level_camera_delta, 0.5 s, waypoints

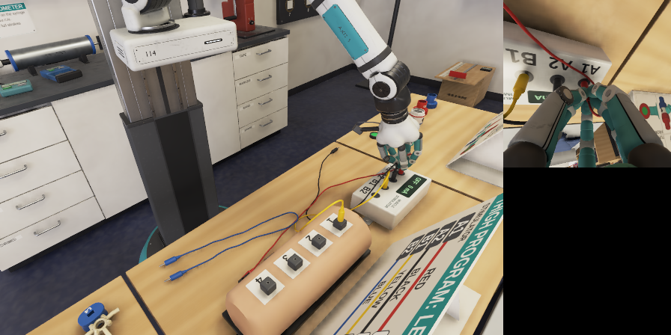R 383 488 680, 35 94 3, 93 -35 10, 4, tips 0 -8 147, 12 -3 148, 6 8 148, -6 8 148, -11 -3 148. Base. Camera 581, -3 58 82, 100 6 0

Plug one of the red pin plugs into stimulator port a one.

R499501501500500500496t500506496i495501497m491485489r507484489l506502497 B500500500
